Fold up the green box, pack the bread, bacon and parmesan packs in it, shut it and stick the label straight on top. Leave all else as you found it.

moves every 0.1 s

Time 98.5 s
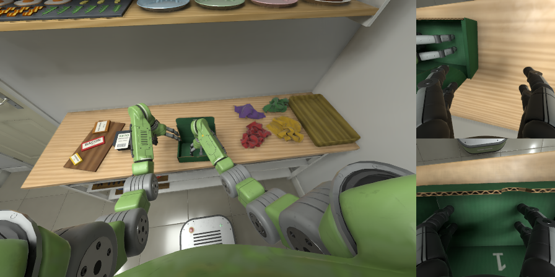C556 R492697359500600500400500494110t518437647i518563647m482563646r482437646e529630291 L444670365521597514403522494126t519574646i518426647m482438650r482574647e444630284

L530500511503500497500i500497499m500487496
Rt500502500 L525500524503500498500i500501500m500485495
L517502533502500498500m500487495
R503512497 L510505534502500498500m500490496
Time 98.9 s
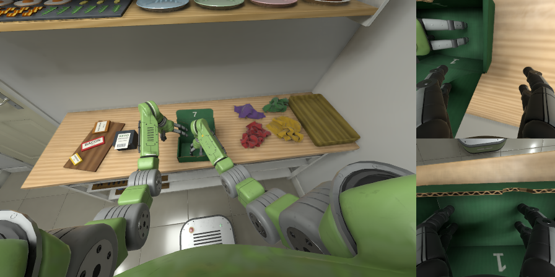C556 R492697359500600501400500494110t518438647i518564647m482564647r482438647e528630291 L452670374524595517403525495126t519574646i518426647m482424646r482574647e446628288

Ri500499501 L504504522
L501501506
L498497486501499502500m500496498
L495495471500499504500
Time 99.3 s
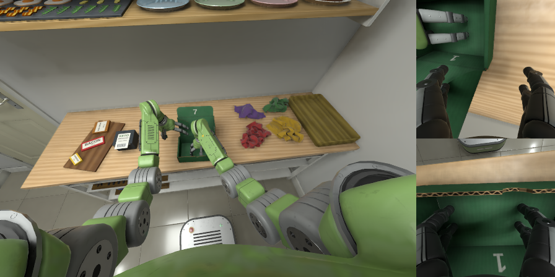C556 R492697359500600501400500494110t518437647i518564647m482563647r482437646e529630291 L452670374523595519403525495126t519574646i518426647m482422645r482574647e446627289

L487497466m500498498
R503508496t500501500i500498501m500498500 L479500469m500501500
R501491495502500500500r500506502 L469502480m500503501
R499470492504500500500t500499500 L462501490499499501500m500507503
